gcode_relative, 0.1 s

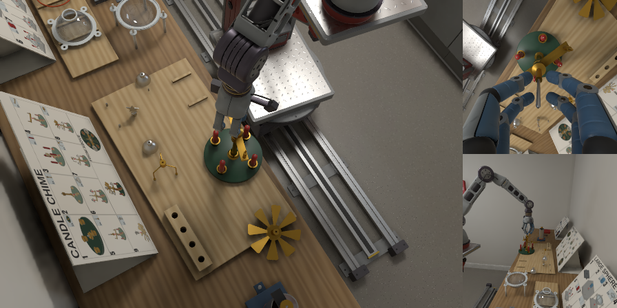R 510 -493 208, 1 1 -100, 72 -69 0, 19, tips 18 -18 147, 18 17 147, -18 17 146, -18 -17 147. Base. Camera 928 -747 1143, -34 22 -92, 39 92 7

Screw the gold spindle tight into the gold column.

G91 G1 X3.3 Y-1.4 Z0.0 A0.0 B0.3 C11.9 S18.5
